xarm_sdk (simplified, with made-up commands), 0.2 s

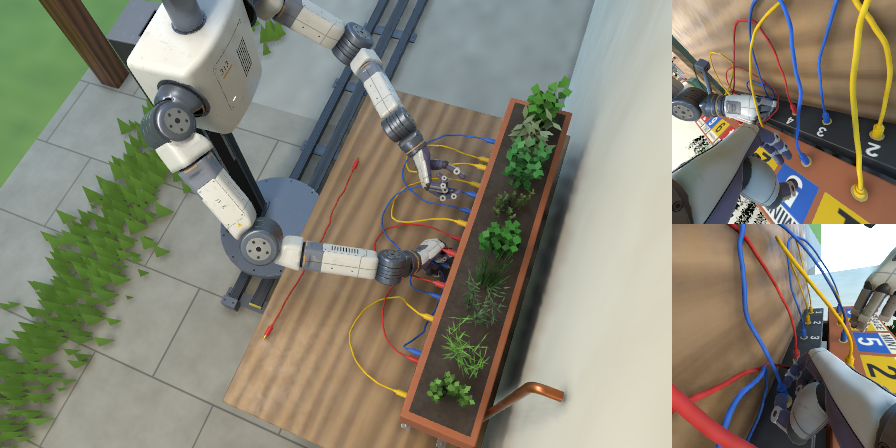R 727 -198 32, 69 -2 -72, 3 100 0, 2, tips 20 34 107, 18 58 109, 7 45 63, -10 43 56, -22 42 51. L 705 -18 170, 99 4 -16, 6 83 55, 27, tips 15 -26 124, 24 -68 125, 6 -68 125, -10 -40 66, -21 -39 59. Base. Camera 746 -736 1422, -23 37 -90, 94 32 -10
right.set_servo_cartesian([726.7, -197.9, 31.6, 179.9, 43.9, 178.4])
right.set_gripper_position(20)
right.move_thumb(19.7, 34.0, 107.2)
right.move_index(18.3, 57.6, 108.9)
right.move_middle(6.7, 44.8, 63.0)
right.move_ring(-10.1, 43.0, 56.1)
right.move_little(-21.7, 42.1, 51.1)
left.set_servo_cartesian([704.9, -17.7, 170.1, 106.3, 55.1, 105.8])
left.set_gripper_position(235)
left.move_thumb(14.7, -26.0, 124.1)
left.move_index(23.8, -67.6, 125.2)
left.move_middle(6.0, -67.6, 125.0)
left.move_ring(-9.6, -40.4, 65.7)
left.move_little(-20.9, -38.6, 59.1)
base.move(0.0, 0.0, 0.0)

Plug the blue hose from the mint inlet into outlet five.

right.set_servo_cartesian([727.4, -198.5, 31.4, 179.9, 43.2, 178.0])
right.set_gripper_position(0)
right.move_thumb(22.2, 62.1, 86.0)
right.move_index(25.3, 30.1, 85.9)
right.move_middle(6.7, 44.8, 63.1)
right.move_ring(-10.6, 42.5, 55.6)
right.move_little(-21.9, 42.0, 51.5)
left.set_servo_cartesian([707.0, -17.9, 168.5, 106.6, 55.0, 106.0])
left.set_gripper_position(237)
left.move_thumb(14.5, -25.6, 123.9)
left.move_index(23.8, -67.7, 125.1)
left.move_middle(6.1, -67.7, 124.8)
left.move_ring(-9.6, -40.5, 65.6)
left.move_little(-20.7, -38.7, 58.6)
